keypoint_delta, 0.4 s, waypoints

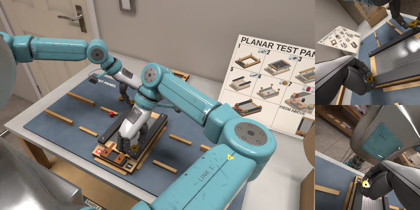R -66 533 403, 0 100 0, -74 0 -67, 17, tips 16 32 124, 24 63 125, 6 64 124. L -90 544 624, 0 100 1, -100 0 7, 16, tips 16 -32 124, 24 -64 125, 6 -62 124. Base. Camera 614, 0 67 74, 100 0 0

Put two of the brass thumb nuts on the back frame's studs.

R500500500489500491511500510t501515495i499493498m500492497 L499501501518500504486500494t501483494i499509497m500506497 B501499500
